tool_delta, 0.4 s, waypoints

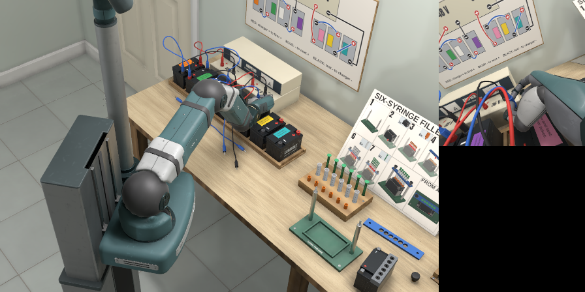R 164 1331 1686, -20 41 89, 98 -1 22, 0, tips 17 36 106, 19 56 108, 6 45 62. Base. Camera 2226, 1 68 73, 100 -2 0

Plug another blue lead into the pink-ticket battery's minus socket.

R499500501500500500500t503517490i503484489m500500500 B500500500
